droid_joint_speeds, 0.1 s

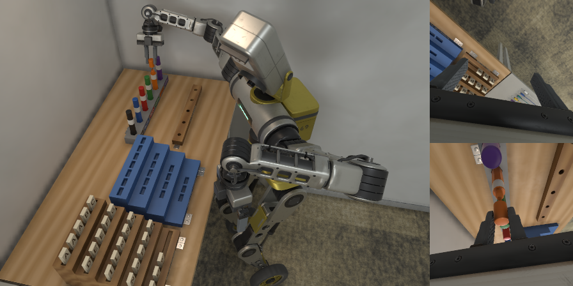R joints 120 98 -104 73 -76 103 95, 310 -590 191, 16 34 -93, -90 44 0, 23. L joints 12 126 15 113 134 -98 28, 290 342 361, 0 0 -100, 0 100 0, 110. Torso joints 432. Base. Camera 498 795 1159, -22 -63 -74, -94 33 0

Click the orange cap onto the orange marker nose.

[-0.07, 0.03, -0.07, 0.03, 0.04, -0.13, -0.03, 1.00, 0.00, 0.00, 0.00, 0.00, 0.00, 0.00, 0.00, 0.00, -0.001, 0.000, 0.000, 0.00]
